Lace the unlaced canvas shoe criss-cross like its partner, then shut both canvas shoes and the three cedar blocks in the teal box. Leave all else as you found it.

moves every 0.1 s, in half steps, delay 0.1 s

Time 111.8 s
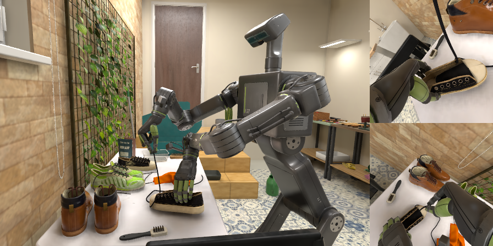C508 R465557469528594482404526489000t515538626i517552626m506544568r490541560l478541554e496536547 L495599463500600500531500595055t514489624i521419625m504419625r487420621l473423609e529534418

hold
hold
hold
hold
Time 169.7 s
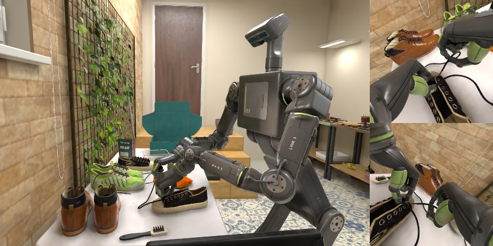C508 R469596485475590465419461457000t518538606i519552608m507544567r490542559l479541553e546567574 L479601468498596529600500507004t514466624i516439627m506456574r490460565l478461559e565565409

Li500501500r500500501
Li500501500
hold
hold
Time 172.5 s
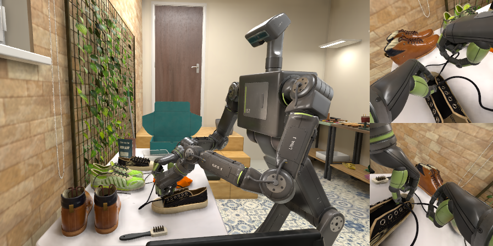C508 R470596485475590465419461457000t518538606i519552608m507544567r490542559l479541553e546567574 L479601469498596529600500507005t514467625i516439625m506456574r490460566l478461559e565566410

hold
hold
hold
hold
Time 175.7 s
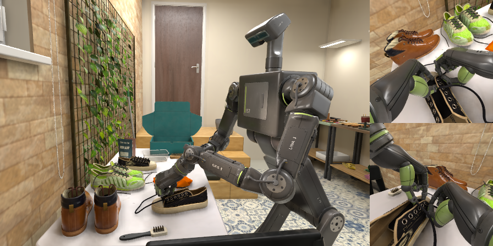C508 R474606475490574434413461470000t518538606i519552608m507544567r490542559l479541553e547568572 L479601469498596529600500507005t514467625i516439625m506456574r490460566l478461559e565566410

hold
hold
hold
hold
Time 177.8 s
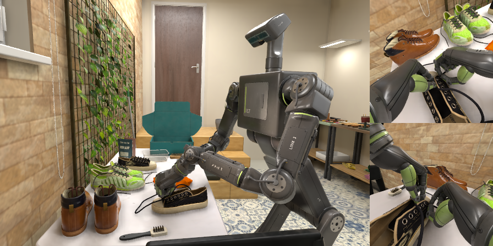C508 R474606475490574434413461470000t518538606i519552608m507544567r490542559l479541553e547568572 L479601469498596529600500507000t515460626i516446626m506456573r490460564l479461558e565565409

Lm500500497r500500497l500500498
Lm500500497l500500498
Lm500500497r500500497l500500498
Li503519493m500500497l500499498
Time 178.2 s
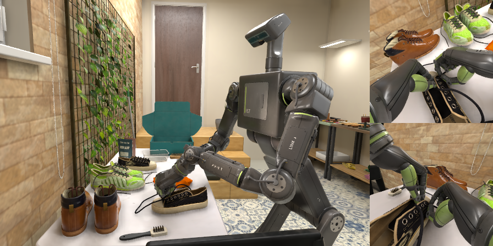C508 R474606475490574434413461470000t518538606i519552608m507544567r490542559l479541553e547568572 L479601469498596529600500507000t515460626i516446626m506456569r490460561l479460555e565565409

Ll500500498
Lt500485495i501513495m500500501r500500501l501500500
Lt496496497i496504497m500500505r500500502l500500502
Lt496504498i495495499m500501507r499499505l500501506
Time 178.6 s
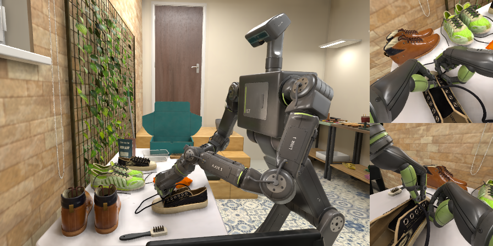C508 R474606475490574434413461470000t518538606i519552608m507544567r490542559l479541553e547568572 L479601468498596529600500507000t519461626i522447626m506456566r491460559l479460553e565565409

Lt498505498i497492500m500500506
Lt499504498i498491498r500500504
Li498493498r500500502l500500502
Lr500500502
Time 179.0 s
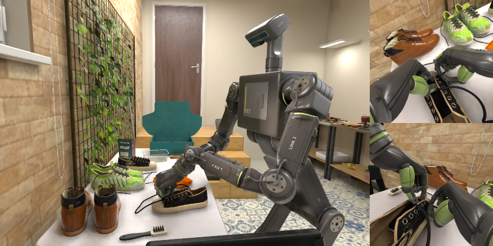C508 R474606475490574434413461470000t518538606i519552608m507544567r490542559l479541553e548568572 L479601469498596529600500507001t515465624i516442625m506456574r490459564l478461559e565565409

Li499499501
Li500502501
Li500502501
Lt500499501i500502501
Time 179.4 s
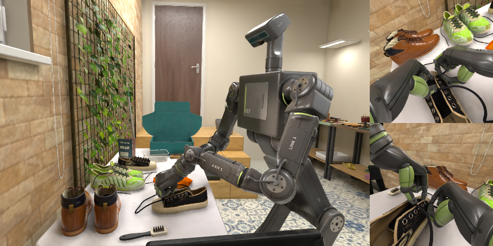C508 R474606475490574434413461470000t518538606i519552608m507544567r490542559l479541553e547568572 L479601469498596529600500507004t515467624i515439625m506456574r490459566l478461560e565565409

Li500502501
hold
hold
L503504497
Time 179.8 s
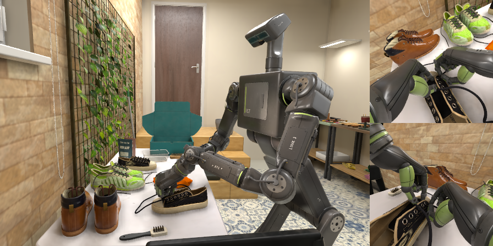C508 R474606475490574434413461470000t518538606i519552608m507544567r490542559l479541553e547568572 L479601469498596529600500507002t515466625i516441626m506456574r490459566l478461560e565565409

L504508495t500495500i501507500
hold
Lt500494500i501509499
L505508498t500494500i501509498
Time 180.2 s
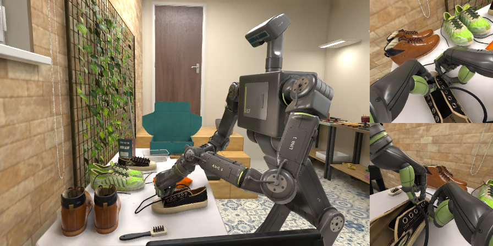C508 R474606475490574434413461470000t518538606i519552608m507544567r490542559l479541553e547568572 L479601468497596529600501507000t515463625i516444627m506456574r490459566l478461560e565565409

Lt499494500
Lt500495498i501507498
Lt500489496i502512496m500500498r500500498l501500498
Lt500483494i503517494m500500497r500500497
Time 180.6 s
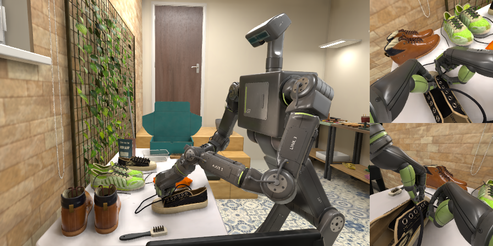C508 R475606475490574434413461470000t518538606i519552608m507544567r490542559l479541553e547568572 L479601468498596529600500507000t516461626i516446626m506456574r490459566l478461560e565565409

Lt500481493i503518493m500500497l501500497
Lt501481493m500500497r500500497
Lm500500497r500500497l501500497
Lm500500497
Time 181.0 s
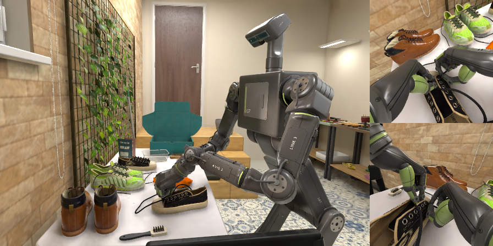C508 R475606475489574434413461470000t518538606i519552608m507544567r490542559l479541553e547568572 L479601468498596529600500507000t518462626i520447626m506456571r490460563l479461557e565565409

Lm500500497r500500497l501499498
Lm500500497l500500498
Lm500500497r500499497l500500498
Lm500500497l500500498
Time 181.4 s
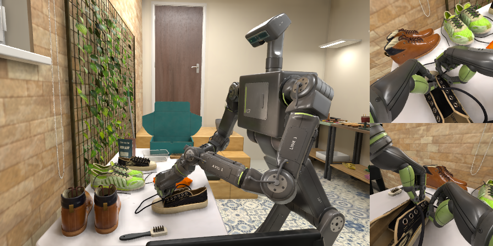C508 R474606475490574434413461470000t518538606i519552608m507544567r490542559l479541553e547568572 L479601468498596529600500507000t519462626i521447626m506456567r490460560l479460554e565565409

Rl500500501 Lr500499498l500499498
Rt500501499i500500499m500500501r500499502 Lm500499498r500499498
Rt500497500i499506500m500499503r500500503l501499504 Ll500499499
Rt500495500i499509500m500498504r500499506l500499503 Lr500499499l500499499
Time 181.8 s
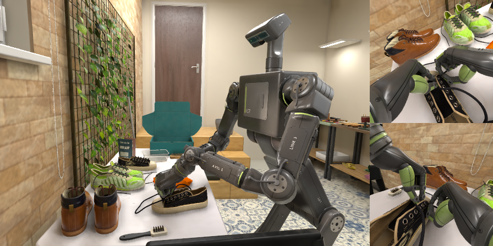C508 R474606475490574434413461470000t518538606i519552608m507544567r490542560l478541554e547568572 L479601468498596529600500507000t519462626i521447626m506456564r490459557l479460552e565565409

Rt500494500i499509500m500499504r500499505l500500503 Lr499498499
Rl500500502 Ll500499500
Rm500501502 Ll500499500
hold
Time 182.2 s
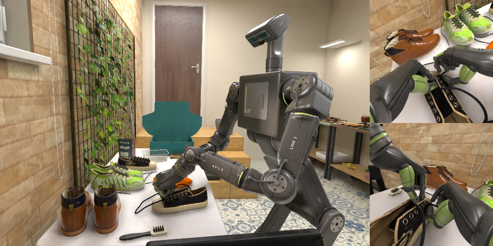C508 R475606475490574434413461470004t518533606i518561608m507542572r490540566l478540558e547568572 L479601468498596529600500507000t519462626i521447626m506455563r490457556l478459551e565565409

Rm500501502l500499501 L504504501
L504496499
L505484498
L504474495
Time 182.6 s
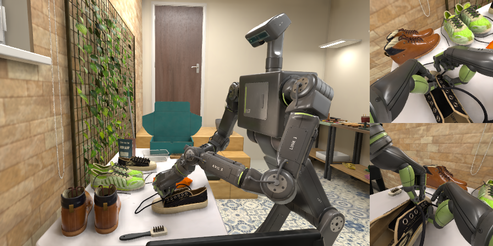C508 R474606475490574434413461470006t518532606i518562608m507543574r490540566l478539559e547568572 L479601468498596529600500507000t519462626i521447626m506455563r490457556l478458551e565565408

L503468491t497486495i498513495
L505464485t497489497i497510497
L506464481m500500501r500501501l501501501
L505476487
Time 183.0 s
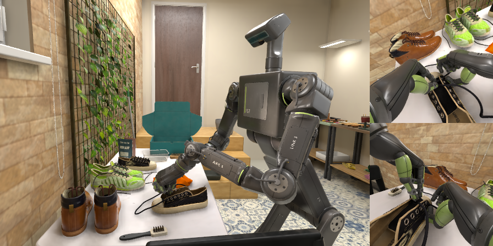C508 R474606475490574434413461470006t518532606i518562608m507543574r490540566l478539559e547568572 L480596466498596529600500507000t517462625i518447626m506455563r490457556l478458551e565564406

Lm500500502r500501502
hold
Ll500500501
hold
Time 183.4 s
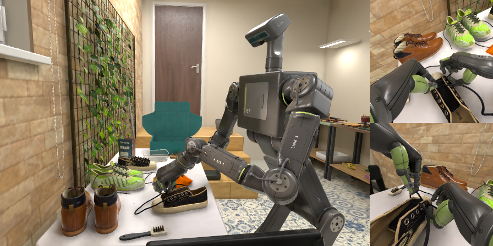C508 R474606475490574434413461470006t518532606i518562608m507543574r490540566l478539559e547568572 L480593464498596529600500507000t516462626i516447626m506455565r490458558l478459552e565564405

hold
hold
L503498499
hold
